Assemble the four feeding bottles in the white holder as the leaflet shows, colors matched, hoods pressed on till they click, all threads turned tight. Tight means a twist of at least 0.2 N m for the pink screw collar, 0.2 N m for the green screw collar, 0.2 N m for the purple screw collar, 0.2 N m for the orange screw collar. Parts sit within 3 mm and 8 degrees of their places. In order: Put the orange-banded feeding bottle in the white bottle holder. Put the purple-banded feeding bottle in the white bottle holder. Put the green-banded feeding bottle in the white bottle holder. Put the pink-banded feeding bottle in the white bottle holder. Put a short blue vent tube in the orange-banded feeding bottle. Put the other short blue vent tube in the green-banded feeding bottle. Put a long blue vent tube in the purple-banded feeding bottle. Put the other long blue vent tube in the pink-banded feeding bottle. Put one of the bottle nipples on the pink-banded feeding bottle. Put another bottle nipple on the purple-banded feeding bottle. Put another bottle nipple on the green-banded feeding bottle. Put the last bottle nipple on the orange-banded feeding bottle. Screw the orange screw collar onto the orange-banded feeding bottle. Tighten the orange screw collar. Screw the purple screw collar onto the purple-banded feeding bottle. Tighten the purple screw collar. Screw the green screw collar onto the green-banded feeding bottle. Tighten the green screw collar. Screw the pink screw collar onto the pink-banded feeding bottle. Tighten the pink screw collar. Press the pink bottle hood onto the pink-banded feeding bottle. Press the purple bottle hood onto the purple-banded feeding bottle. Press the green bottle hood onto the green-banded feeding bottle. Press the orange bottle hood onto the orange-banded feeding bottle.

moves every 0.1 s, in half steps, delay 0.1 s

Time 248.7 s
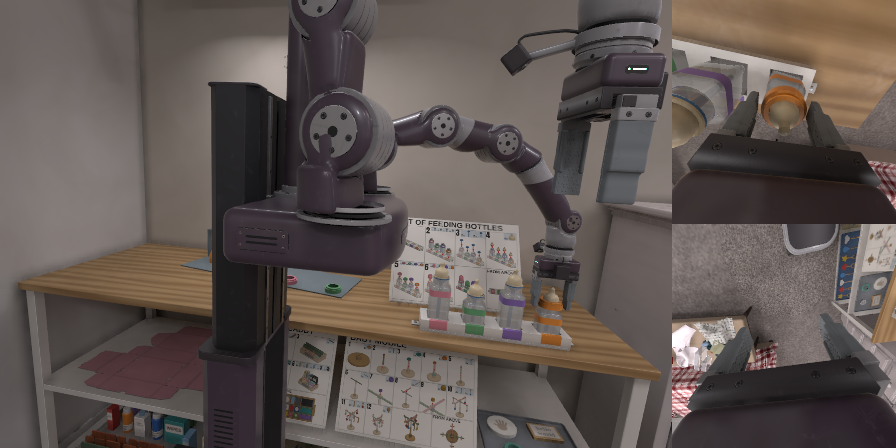C511 R569512344501600500518500598094e513421367 L650595476500600500598500481068e599491471

L497498499500396500500
L497498499500396500500
L497498499500394500500
L499498498500394500500
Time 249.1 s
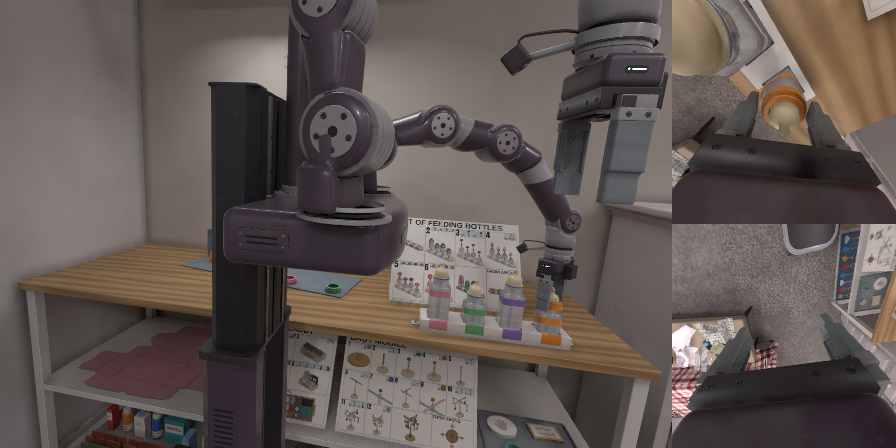C511 R569512344501600500518500598094e513421367 L650595476500600500578500562068e599491471

L499498498500394500500
L497498499500394500500
L498498501500396500500
L498498501499396498500
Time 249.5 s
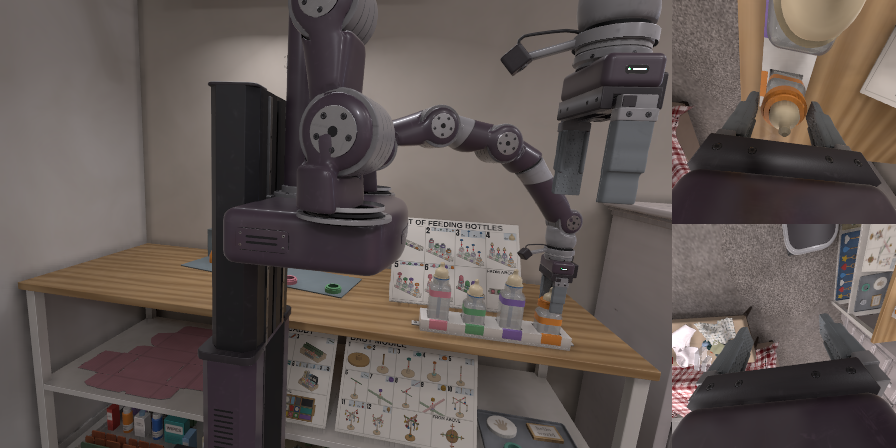C511 R569512344501600500518500598094e513421367 L650595476500600500512500599068e599491471

L497498499499394498500
L497498499500394500500
L497498499498394501500
L497498499499396498500
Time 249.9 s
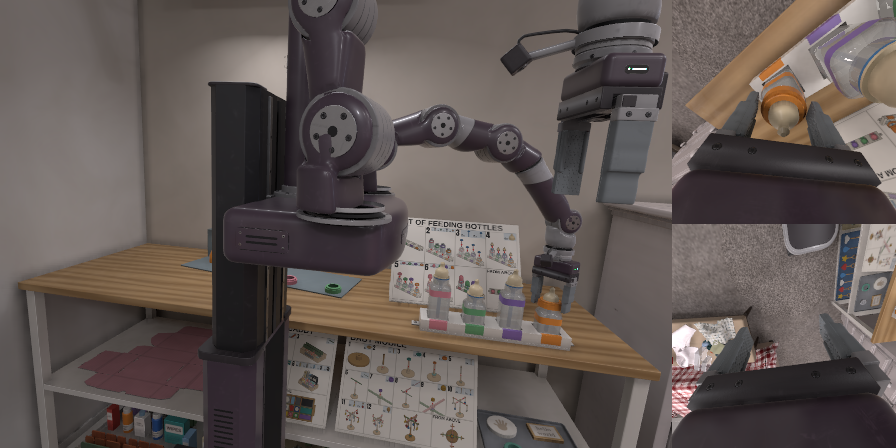C511 R569512344501600500518500598094e513421367 L650595476500600500439500579068e599491471

L498498501499396498500
L497498499500394500500
L497498499500394500500
L499498498500394500500
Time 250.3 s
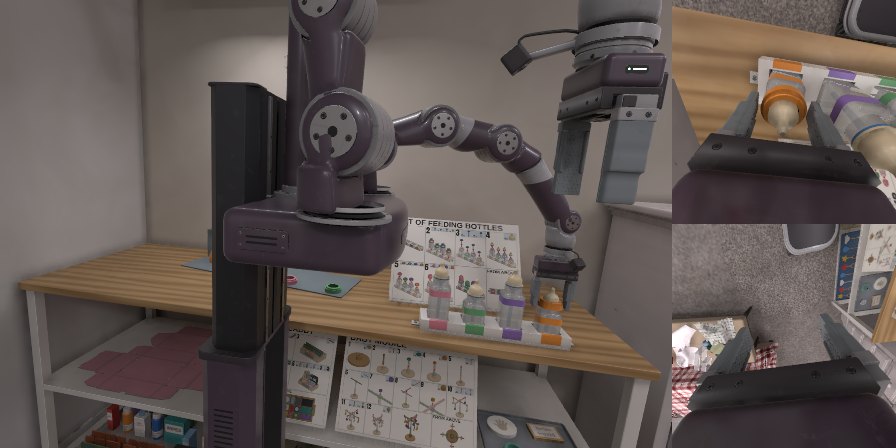C511 R569512344501600500518500598094e513421367 L650595476500600500401500514068e598491471

L500498500500394500500
L498498501499396498500
L497496499499406498500
L497496499500420500500
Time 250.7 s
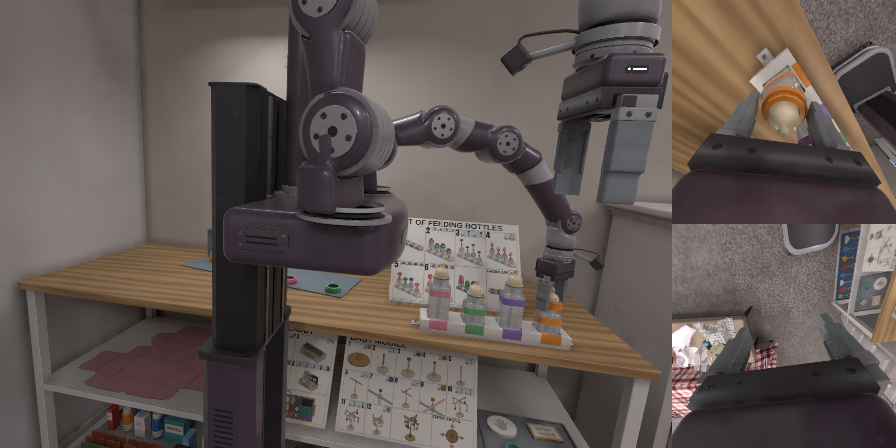C511 R569512344501600500518500598094e513421367 L650595476500600500419500441068e599491471

L497498499500450500500
hold
hold
hold
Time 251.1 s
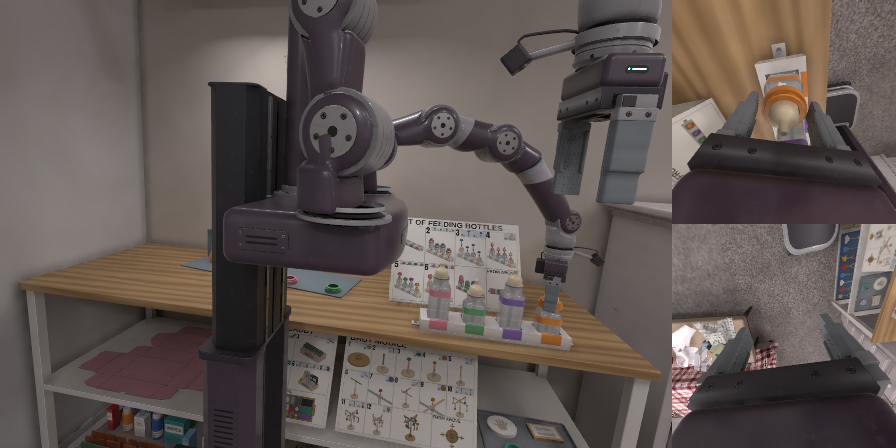C511 R569512344501600500518500598094e513421367 L650595476500600500448500415068e598491471

L497498499500500500460
L497498499500500500460
L497498499500500500460
L500498500500502500490
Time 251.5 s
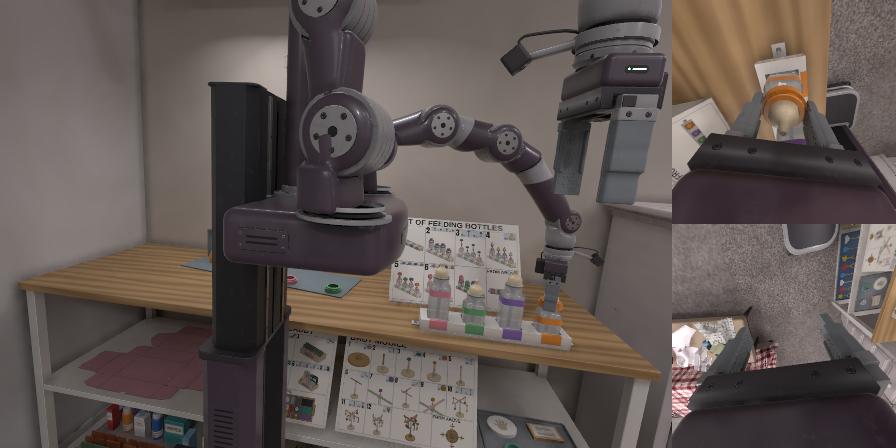C511 R569512344501600500518500598094e513421367 L650595476500600500448500415056e598491471

L500498500500526500490
L497498499500568500490
L497498499500598500500
L497498499500610500500
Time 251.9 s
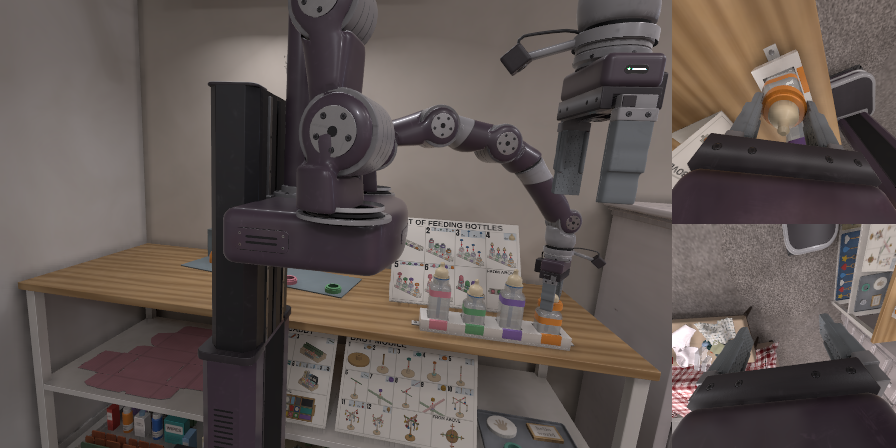C511 R569512344501600500518500598094e513421367 L650595476500600500423500436056e599491471

L498498501500612500500
L497500499500612500500
L497498499500612500500
L497498499502612499500
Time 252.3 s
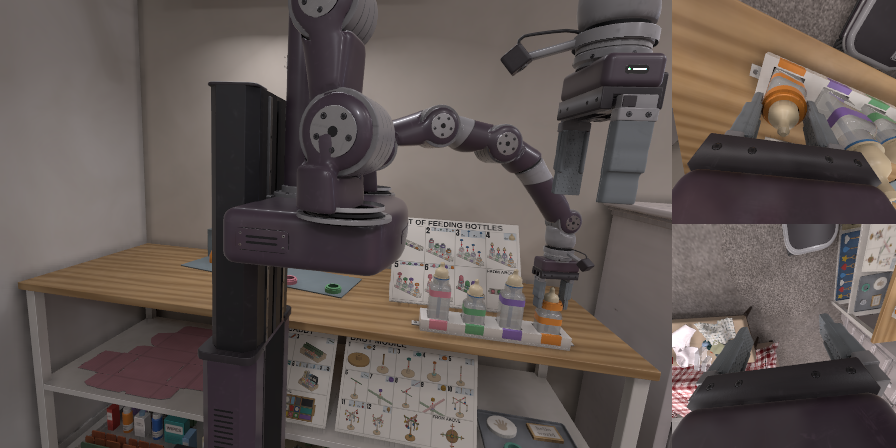C511 R569512344501600500518500598094e513421367 L650595476500600500400500502056e599491471

L497500499500610500500
L497500499500610500500
L498500501500612500500
L497500499502612499500
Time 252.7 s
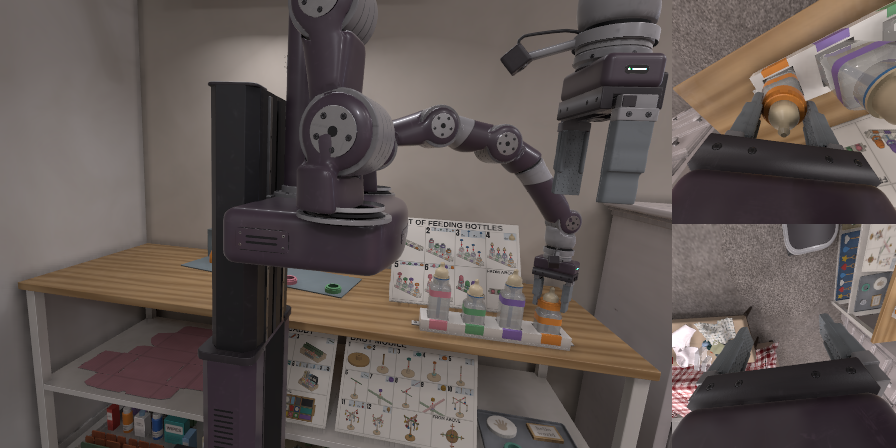C511 R569512344501600500518500598094e513421367 L650595476500600500441501580056e599491471

L497500499502612499500
L497500499500612500500
L498500501500612500500
L498500501502612499500
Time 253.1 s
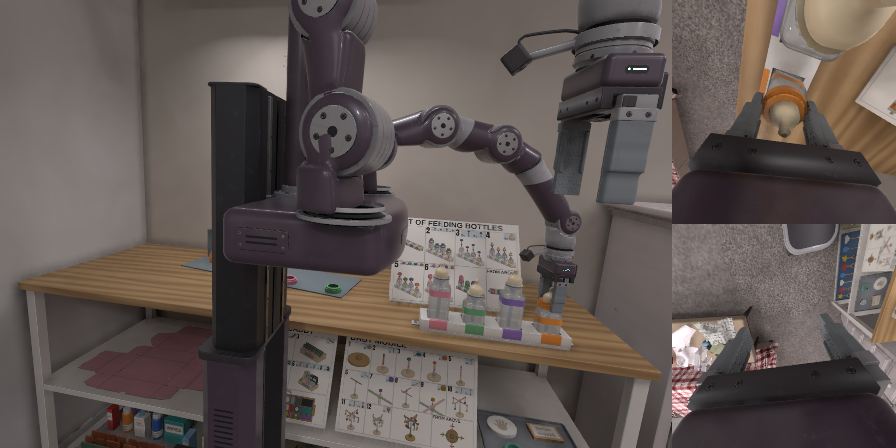C511 R569512344501600500518500598094e513421367 L650595476500600499518501598056e599491471

L498500501502610499500
L498500501502610499500
L498500501500612500500
L498500501500612500500
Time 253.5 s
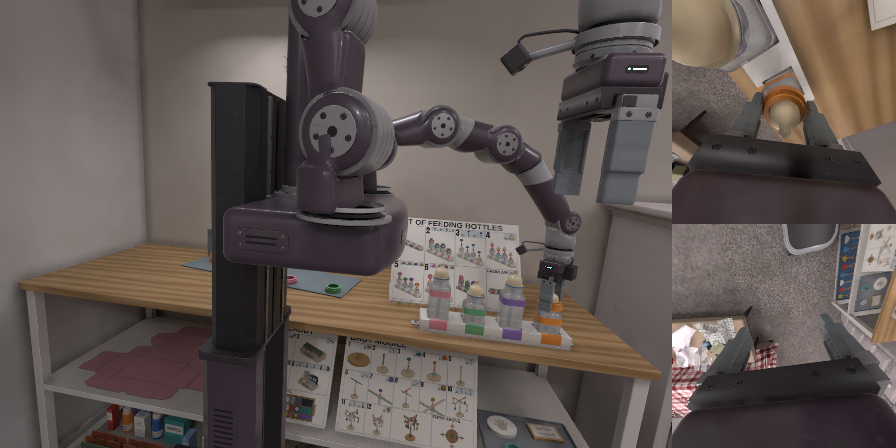C511 R569512344501600500518500598094e513421367 L650595475500600500584500554056e599491471

L498500501502612499500
L498500501502612499500
L498500501502606499500
L498500501500594500500
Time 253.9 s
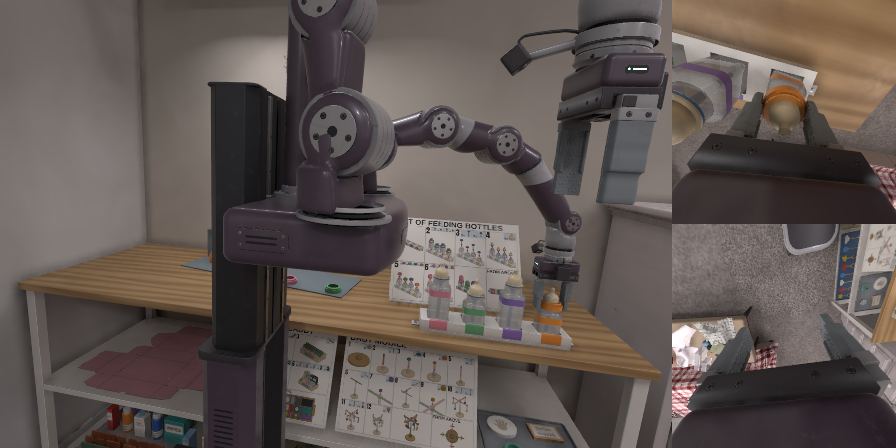C511 R569512344501600500518500598094e513421367 L650596475500600500599500486056e599492471

L498500501500576500500
L498500501500556500500
L497500499500538500500
L497498499500522500500
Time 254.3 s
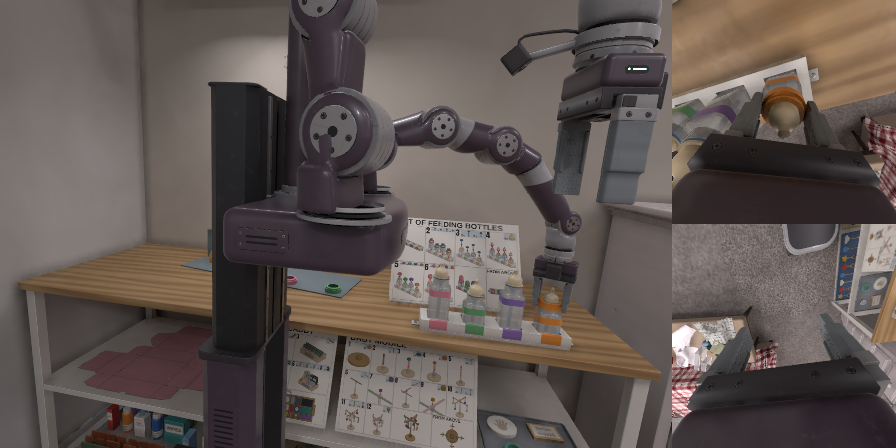C511 R569512344501600500518500598094e513421367 L650596476500600500578500437058e599492471

L497498499500512500500
hold
hold
L497498499501530497500
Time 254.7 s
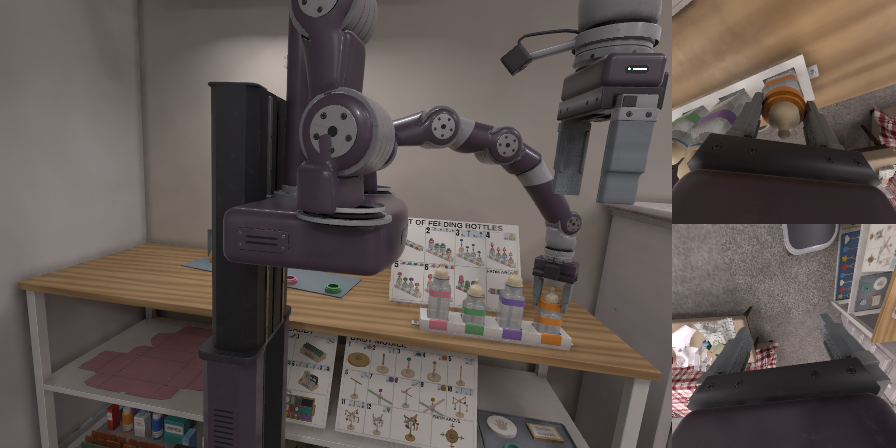C511 R569512344501600500518500598094e513421367 L650596476500600500571500430056e599492471

L497498499501556497500
L497498499500558500500
L497498499501546502490
L497498499500530500490
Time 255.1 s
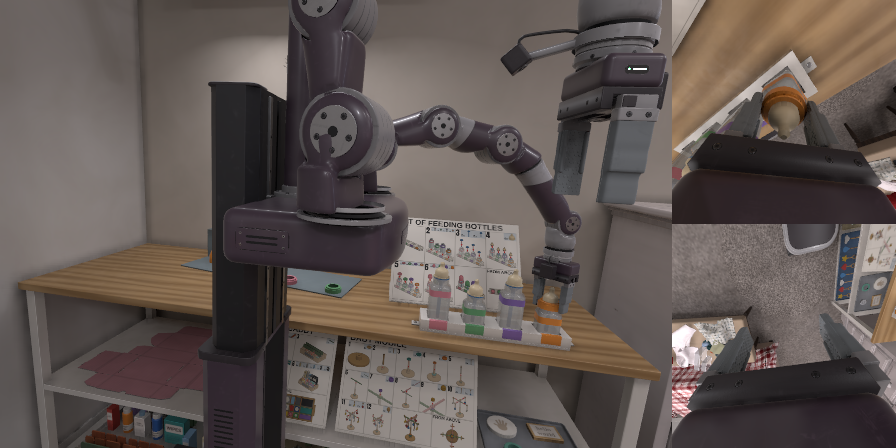C511 R569512344501600500518500598094e513421367 L650596476500600500548500412058e598492471

L497498499500518500490
hold
hold
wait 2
L498498501500502500512
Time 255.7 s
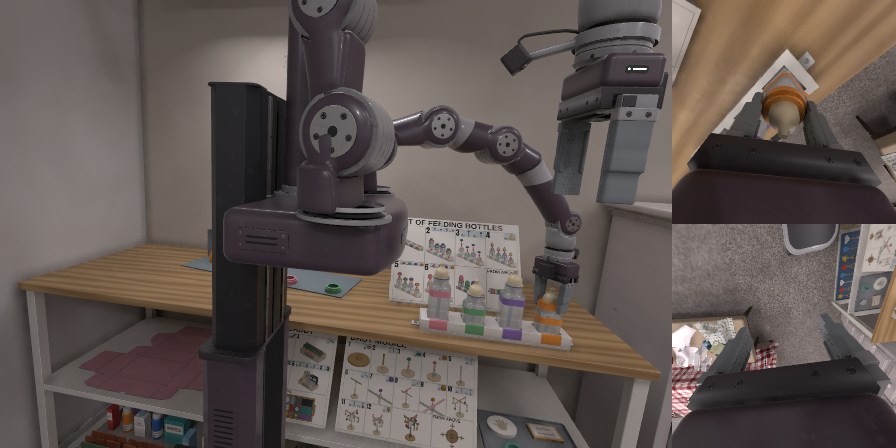C511 R569512344501600500518500598094e513421367 L650596476500600500539500408056e599492471

hold
hold
hold
L499498498500478500500
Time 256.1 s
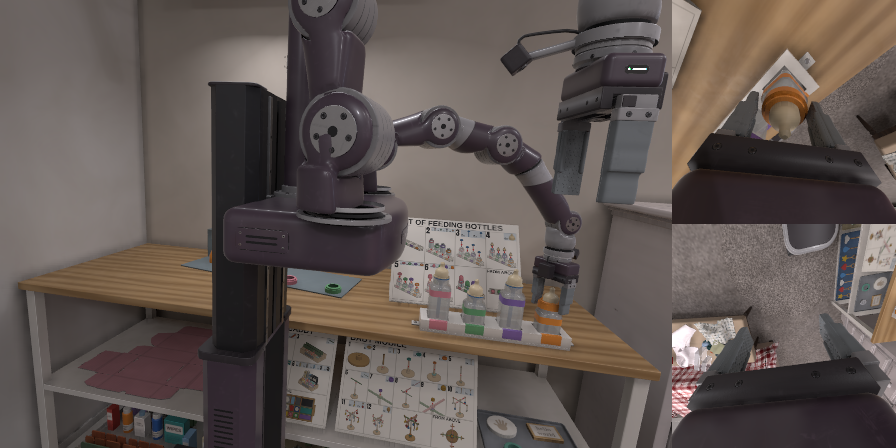C511 R569512344501600500518500598094e513421367 L650596476500600500538500407068e599492471

L497498499500434500500
L497498499500426500500
L497498499500458500500
hold
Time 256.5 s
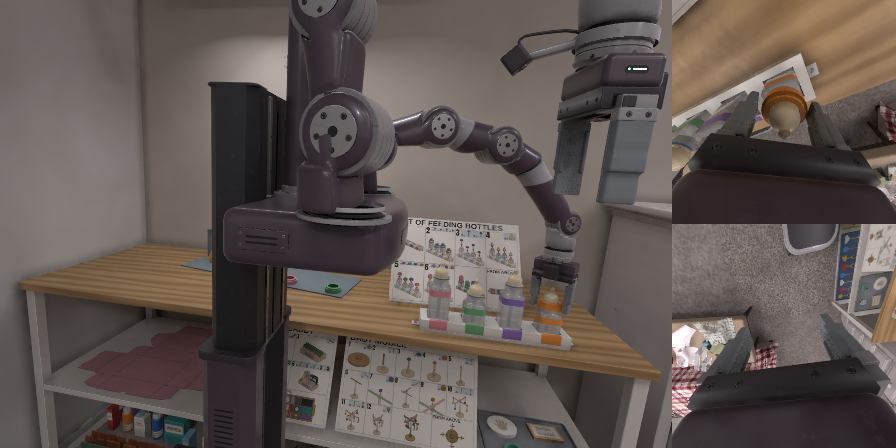C511 R569512344501600500518500598094e513421367 L650596476500600500570500428068e599492471

hold
L497498499500502500460
L498498501500500500460
L498498501500500500460
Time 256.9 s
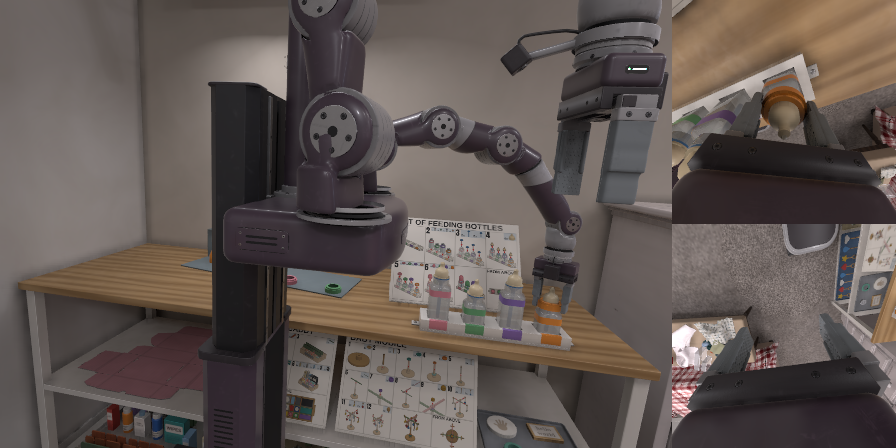C511 R569512344501600500518500598094e513421367 L650596476500600500571500429057e599492471

L497498499500500500490
L497498499502504499490
L498498501502528499490
L498498501500552500500
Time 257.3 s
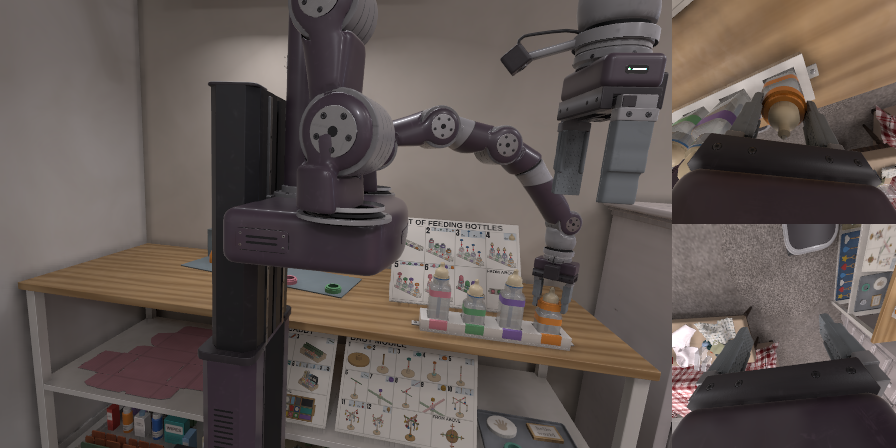C511 R569512344501600500518500598094e513421367 L650596476500600500569500428056e599492471

L497498499500558500500
L497498499500546500490
L497498499500530500490
L498498501500518500490
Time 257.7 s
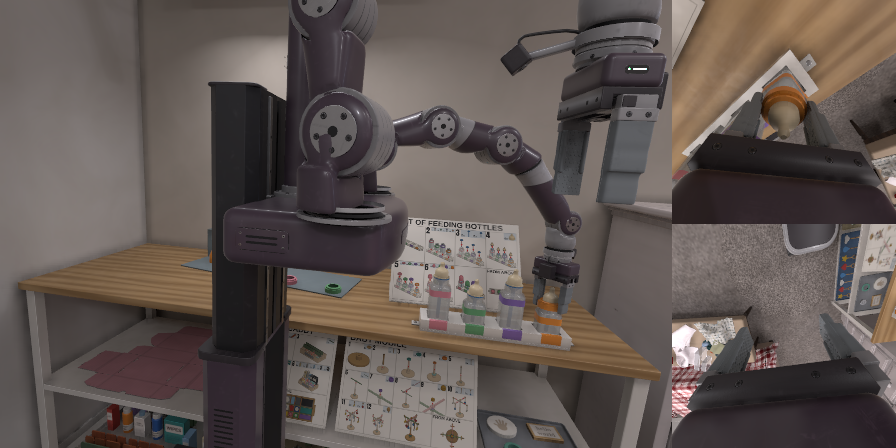C511 R569512344501600500518500598094e513421367 L650596476500600500545500411057e599492471

hold
hold
L497498499
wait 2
L497498499500502500512
hold
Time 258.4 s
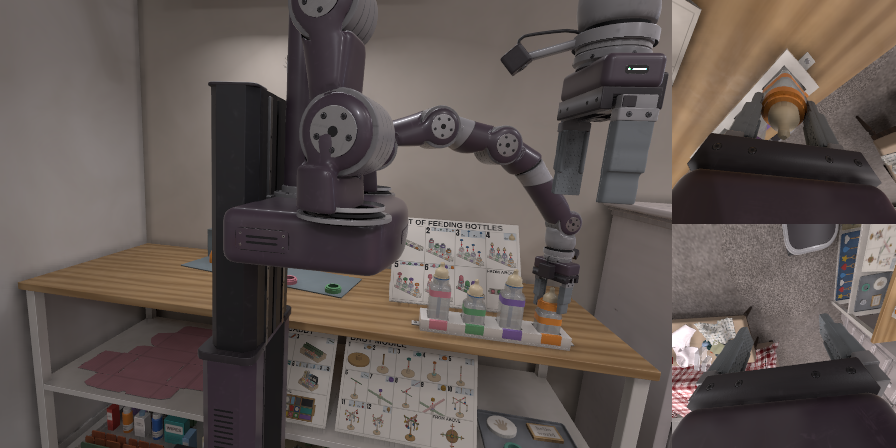C511 R569512344501600500518500598094e513421367 L650596476500600500539500408056e599492471

hold
hold
L498498501500478500500
L498498501500434500500
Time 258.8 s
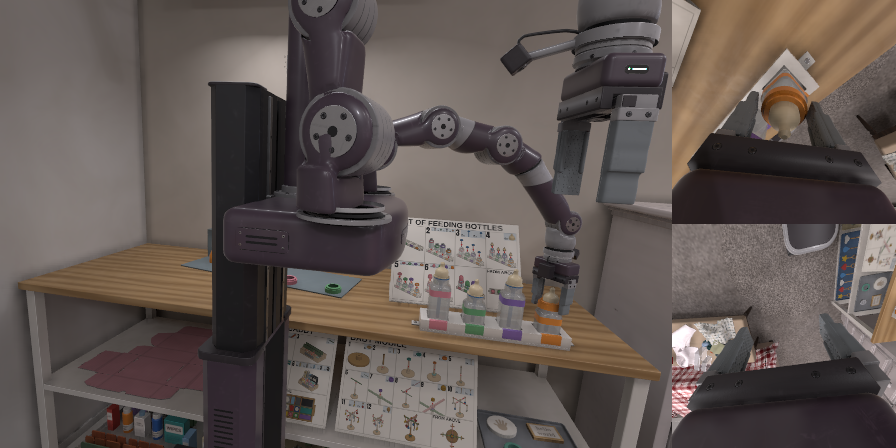C511 R569512344501600500518500598094e513421367 L650596476500600500539500408068e599492471

L497498499500426500500
L499498498500458500500
hold
hold
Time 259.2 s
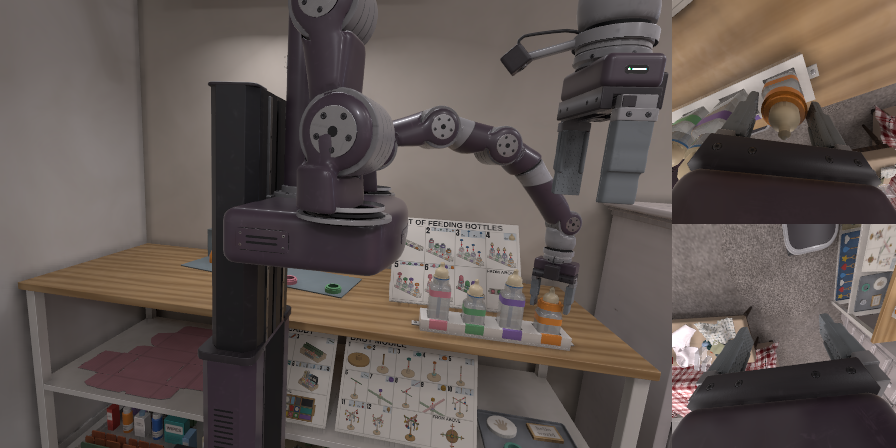C511 R569512344501600500518500598094e513421367 L650596476500600500571500430068e599492471

hold
L497498499499500498460
L497498499499500498460
L497498499500500500460
L497498499502500499490
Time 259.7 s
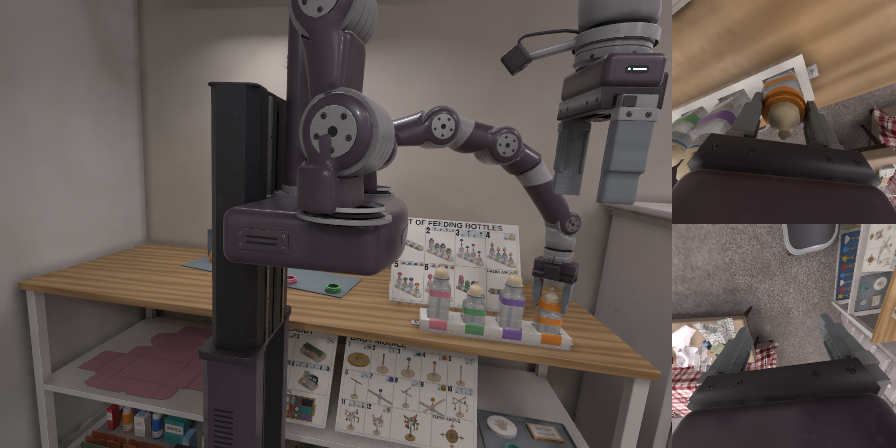C511 R569512344501600500518500598094e513421367 L650596476500600499571499430056e599492471

L497498499502516499490
L498498501500542500490
L498498501500556500500
L498498501500554500500
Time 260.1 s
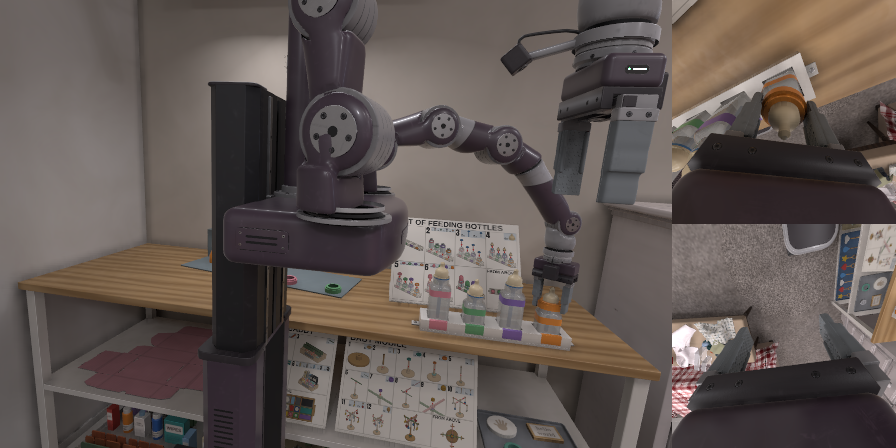C511 R569512344501600500518500598094e513421367 L650596476500600500563500422057e599492471

L497498499500538500500
L497498499500522500500
hold
L497498499500504500500
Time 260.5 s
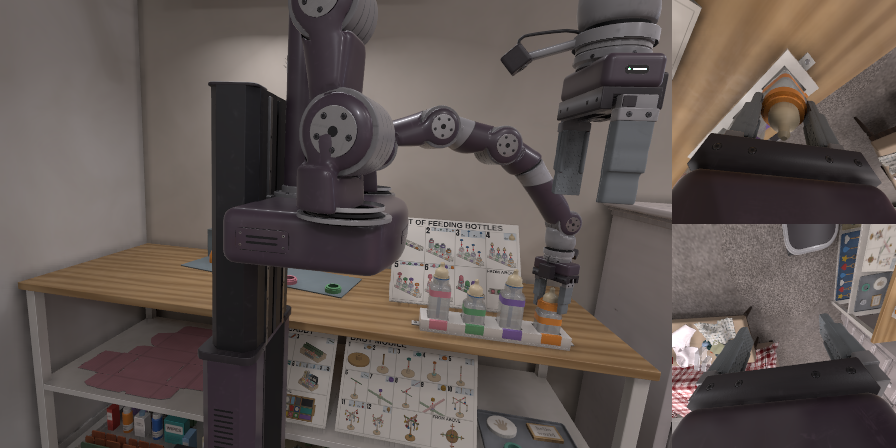C511 R569512344501600500518500598094e513421367 L650596476500600500539500408056e599492471

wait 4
L497498499500504500514
hold
hold
hold
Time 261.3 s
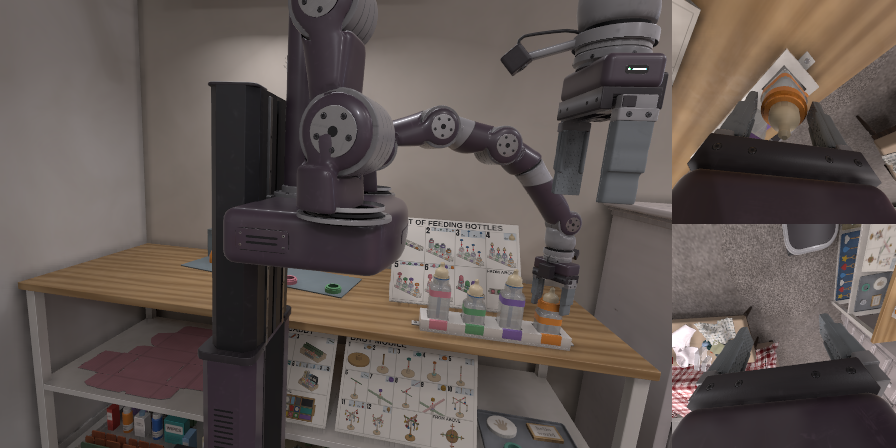C511 R569512344501600500518500598094e513421367 L650596476500600500538500408070e599492471

L498480501
L498448501500498500500
L487420506500486500500
L467410516500468500500
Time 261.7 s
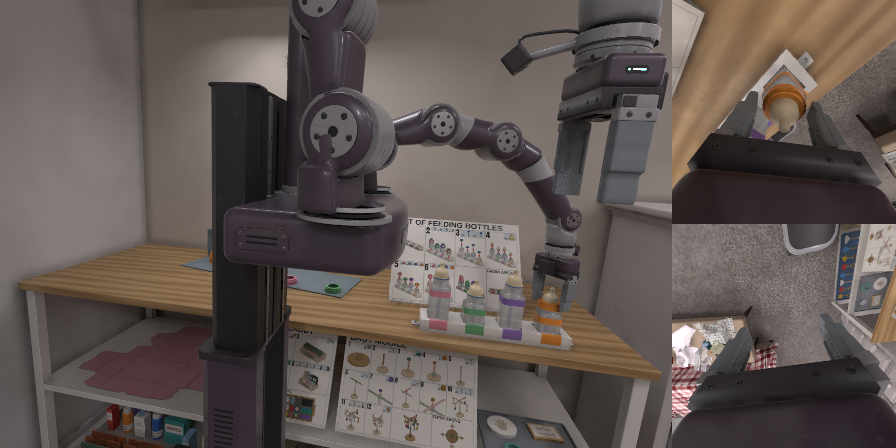C511 R569512344500600500518500598094e513421367 L650592476500600500538500407070e598488471

L446412527500446500500
L426426537500426500500
L411442547499412503500
L404454551499406503500
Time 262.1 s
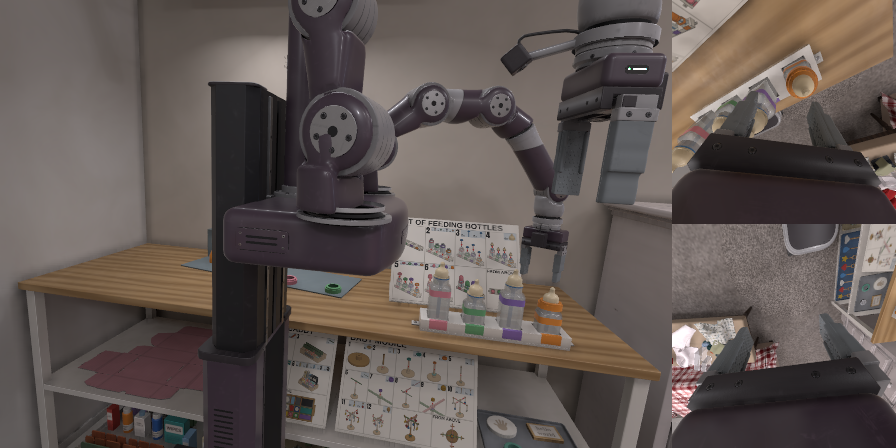C511 R569512344500600500518500598094e513421367 L641574481502600500568499427070e591468474

L401464553499408503500
L397472553499412503500
L397480553499418503500
L397484553499422503500
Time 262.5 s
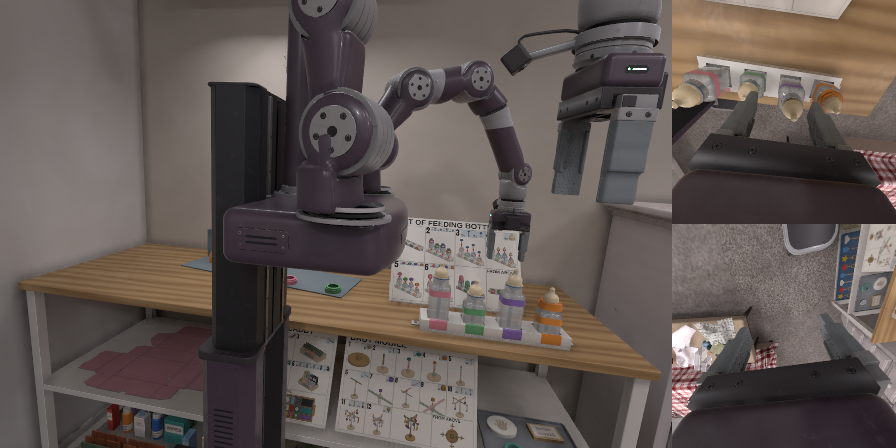C511 R569512344500600500518500598094e513421367 L620567491501600500599499484070e579454480

L395488555499424503500
L395492555501426502500
L395496555501428502500
L395498555499430503500
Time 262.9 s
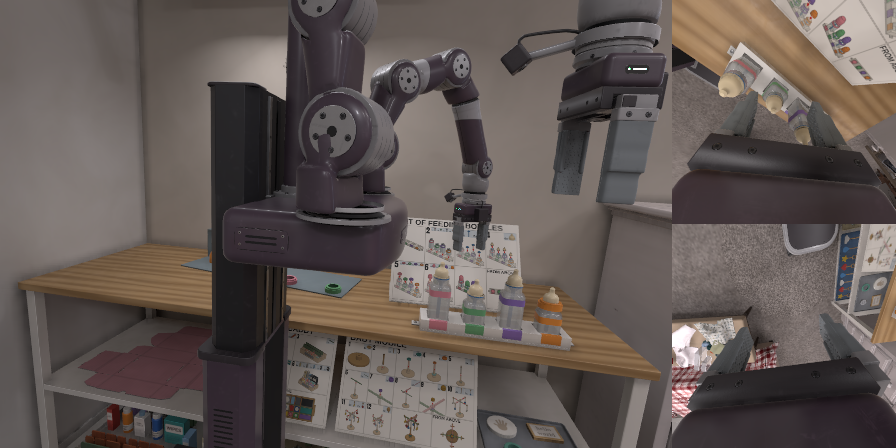C511 R569512344500600500518500598094e513421367 L599564503502600500592499538070e568446487

L393500556499432503500
L396502556501434502500
L395506555502434503500
L395508555502434503500
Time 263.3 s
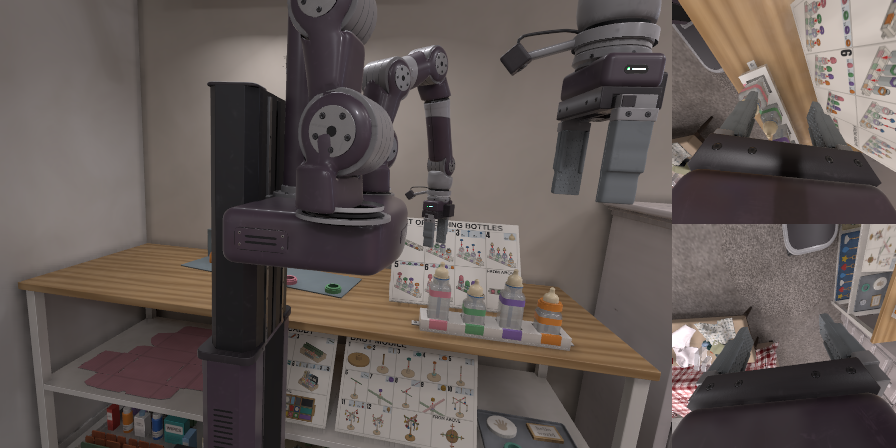C511 R569512344501600500518500598094e513421367 L578564514502600499563499577070e556443495

L395508555501436502500
L395510555499436503500
L396512556499434503500
L398516555502434503500
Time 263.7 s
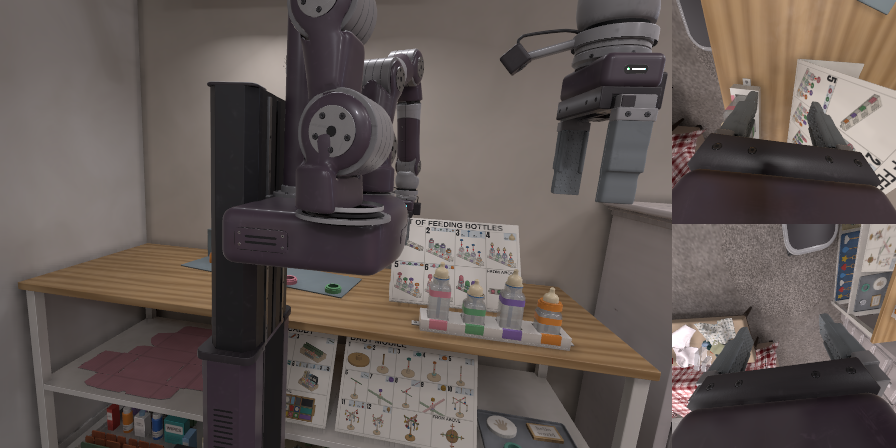C511 R569512344501600500518500598094e513421367 L556566525502600499522500598070e543444504

L397518553502434503500
L397520553501434502500
L397520553501432502500
L398522555502432503500
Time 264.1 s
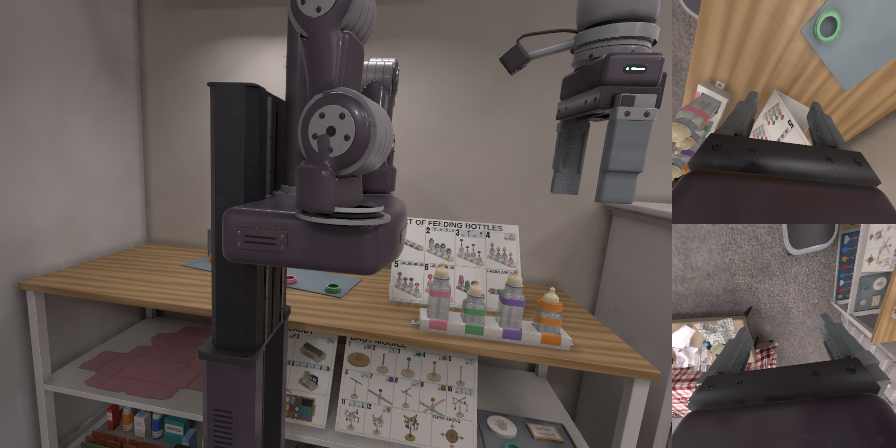C511 R569512344501600500518500598094e513421367 L535570537502600499474501597070e530447513

L399524554500430504500
L400528551499428503500
L400530551501426502500
L401532553502422503500
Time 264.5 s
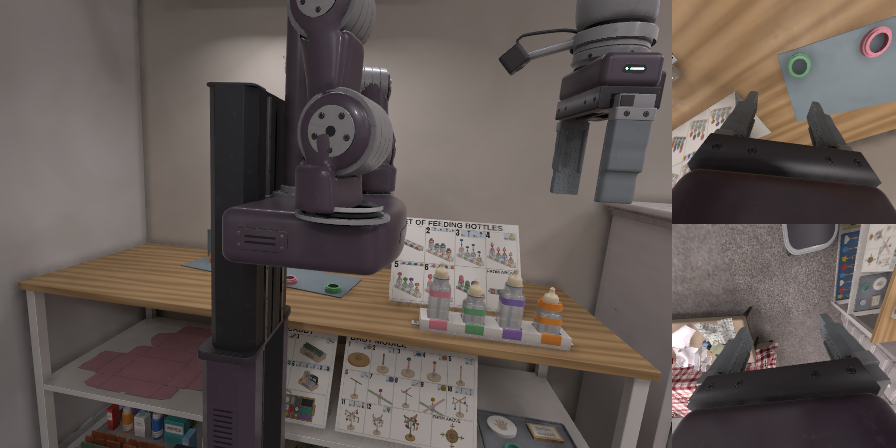C511 R569512344501600500518500598094e513421367 L514576548501600499431501572070e516454521

L403538552502418503500
L404542551501414502500
L405546548501412502500
L408552546501414502500
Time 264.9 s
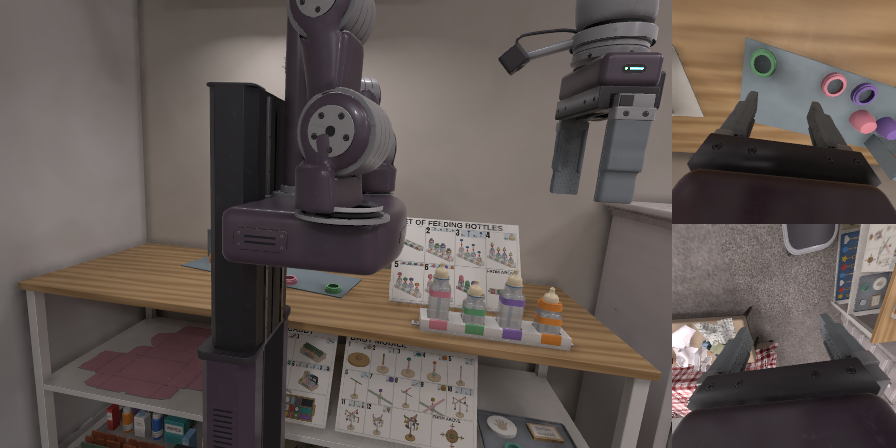C511 R569512344501600500518500598094e513421367 L496582557501600500404501530070e502465526

L420558541501424502500
L436564533501438502500
L456560523502458503500
L474552512502478503500
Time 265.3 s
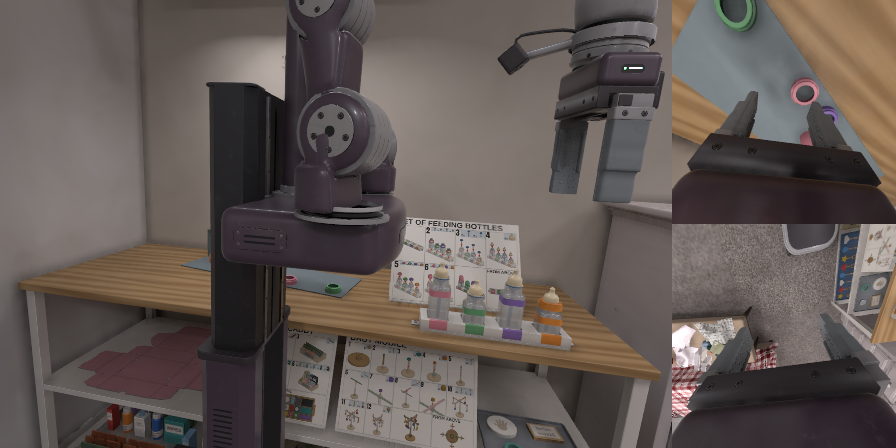C511 R568512344501600500518500598094e513421367 L477596567501600499405501468070e492481530

L489536505502490503500
hold
hold
hold
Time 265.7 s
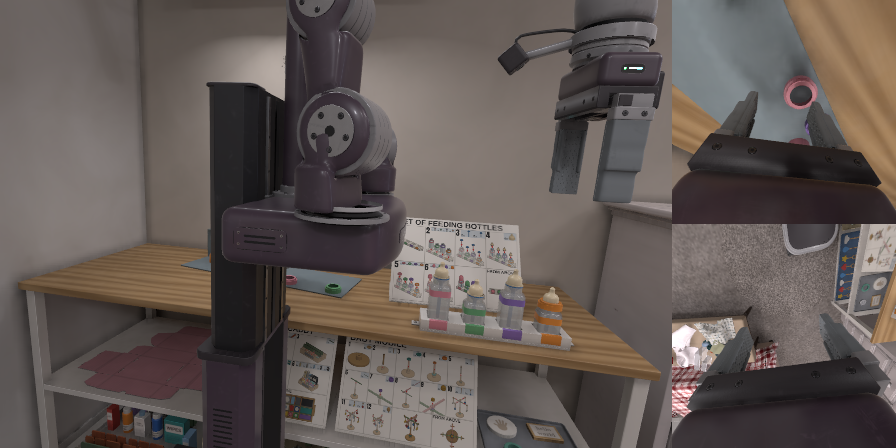C511 R569512344501600500518500598094e513421367 L473604569500600499409500458070e490490532

hold
hold
L503500498
hold
L502498496
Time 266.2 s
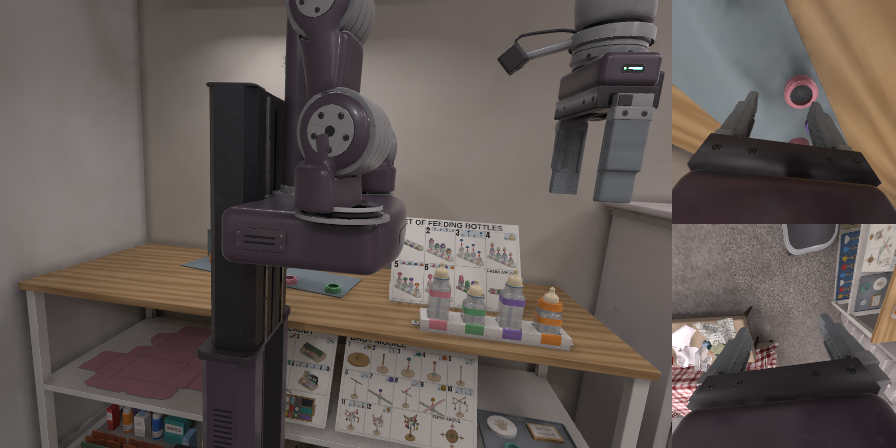C511 R568512344501600500518500598094e513421367 L473604569500600500409500458070e490490532

hold
hold
hold
B492500500
B478500499
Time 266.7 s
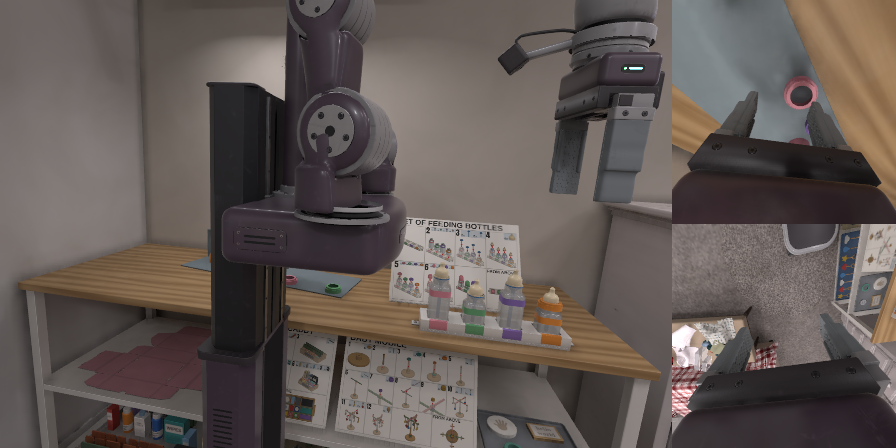C511 R568512344501600500518500598094e513421367 L473604569500600500409500458070e490490532

B463500499
B454500498
B452500498
B459500499
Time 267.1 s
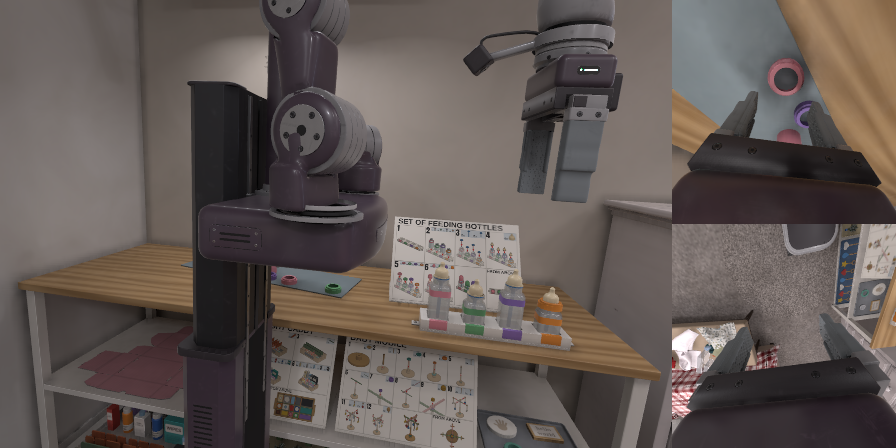C511 R556512346500600500519500598094e499421370 L461604571499600500409499458070e477490534

L508496497500500500500 B471500499
hold
hold
hold
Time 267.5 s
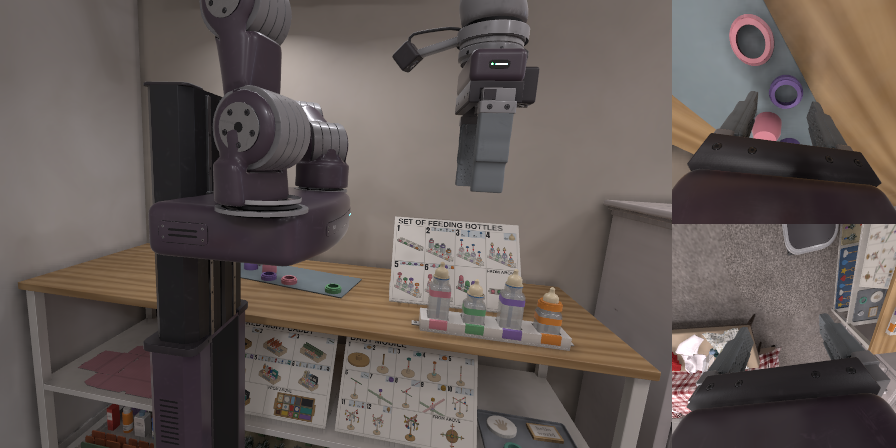C511 R541511349501600500519500598094e488421371 L448604574501600500409500458070e466490536

hold
hold
hold
hold
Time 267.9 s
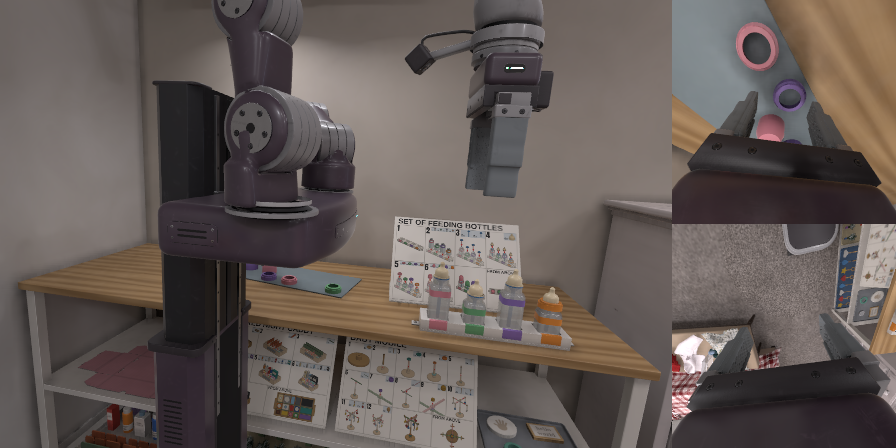C511 R543512348501600500519500598094e488421372 L450604574500600500409500458070e466490536

hold
L503496498
hold
hold
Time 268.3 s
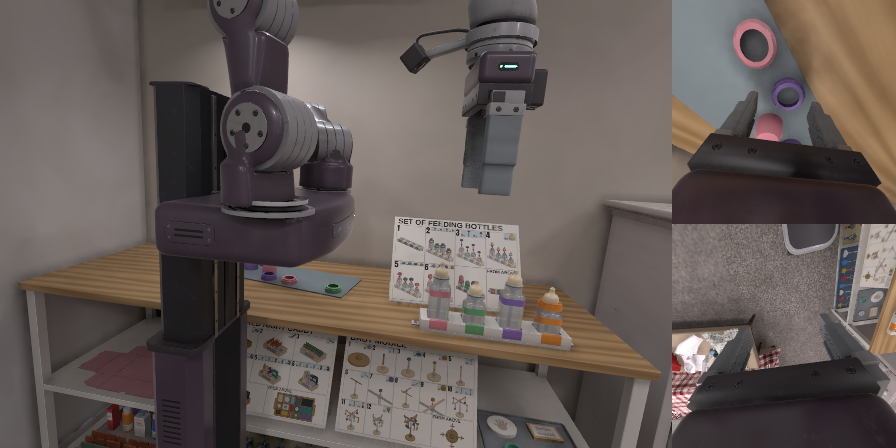C511 R543512348501600500519500598094e488421371 L449604574500600500409500458070e466490536

hold
hold
hold
hold
